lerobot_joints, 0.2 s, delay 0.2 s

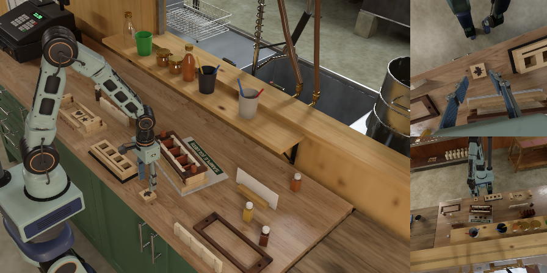R joints 17 14 -9 133 4 34 -24, 335 -142 995, -1 1 -100, 10 100 1, 60. Torso joints 432. Base. Camera -349 -1091 2103, 57 55 -61, 72 -69 4
{"j1.pos": 16.6, "j2.pos": 13.6, "j3.pos": -9.3, "j4.pos": 133.2, "j5.pos": 4.4, "j6.pos": 34.0, "j7.pos": -23.7, "grip.pos": 43, "t1.pos": 432.1, "forward.pos": 0.0, "left.pos": 0.0, "turn_left.pos": 0.0}

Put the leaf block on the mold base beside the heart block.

{"j1.pos": 16.5, "j2.pos": 16.2, "j3.pos": -8.9, "j4.pos": 133.8, "j5.pos": 4.6, "j6.pos": 30.4, "j7.pos": -23.8, "grip.pos": 43, "t1.pos": 432.1, "forward.pos": 0.0, "left.pos": -0.1, "turn_left.pos": 0.0}
